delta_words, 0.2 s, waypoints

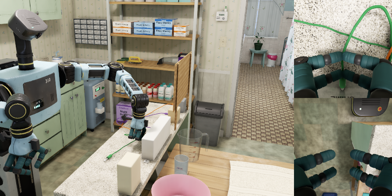R -369 511 745, 0 100 0, 33 0 94, 22, tips 19 -20 109, 19 19 109, -19 19 109, -19 -19 109. L -45 671 1264, -8 100 3, 32 0 95, 0, tips 19 5 109, 19 -6 109, -19 -7 108, -19 6 108. Base. Camera 1563, 0 33 94, 100 -1 0

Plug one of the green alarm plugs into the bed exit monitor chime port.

R right 0 tipaway 0 open 1t500500500i500500500m500500500r500500500 L right 14 up 1 near 5 tipaway 0t500488490i500517484m500516485r500485485 B500500500
